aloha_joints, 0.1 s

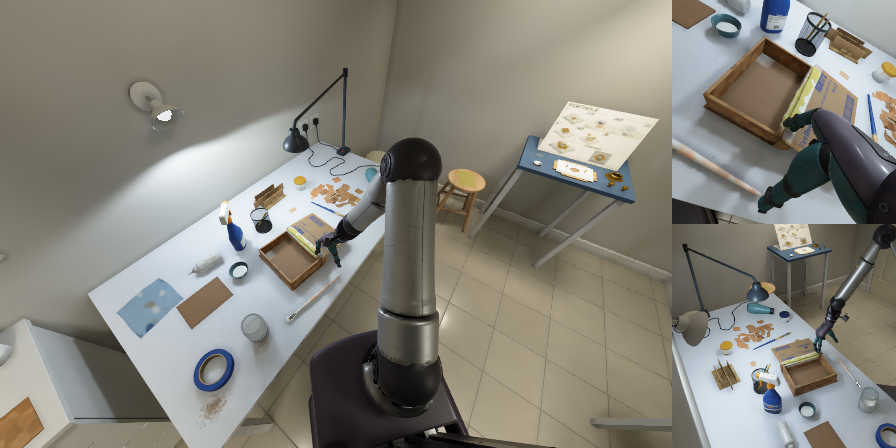R joints 13 47 12 107 -127 -20 94, 494 68 89, -27 6 -96, 79 58 -19, 96, tips 15 -13 123, 24 105 124, 6 107 126, -10 40 66, -21 39 59. Torso joints 726. Base. Camera 19 137 849, 64 -14 -76, -21 -98 0
[0.228, 0.827, 0.215, 1.874, -2.221, -0.345, 1.641, 1.00, 0.015, -0.013, 0.123, 0.024, 0.105, 0.124, 0.006, 0.107, 0.126, -0.010, 0.040, 0.066, -0.021, 0.039, 0.059, 0.726, 0.000, 0.000, 0.000]

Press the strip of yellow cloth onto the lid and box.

[0.184, 0.823, 0.179, 1.850, -2.237, -0.372, 1.686, 1.00, 0.015, -0.013, 0.123, 0.024, 0.106, 0.125, 0.006, 0.107, 0.125, -0.010, 0.040, 0.066, -0.021, 0.039, 0.060, 0.726, 0.000, 0.000, 0.000]
